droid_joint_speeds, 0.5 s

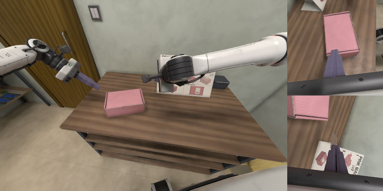R joints 116 44 -113 125 -131 75 6, 557 -191 882, 78 -9 -62, 62 -7 78, 0. L joints 98 26 -104 45 -40 79 -80, 619 129 840, -3 -62 -79, -100 5 0, 0. Torso joints 192. Base. Head -14 43. Camera 151 -20 1166, 71 -17 -68, -24 -97 0

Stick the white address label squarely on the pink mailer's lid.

[-0.17, -0.81, 0.16, -0.50, 0.15, 0.11, 0.18, 0.97, -0.03, -0.07, 0.01, -0.09, 0.01, 0.02, -0.03, 0.98, 0.000, 0.000, 0.000, 0.000, 0.00, 0.00]
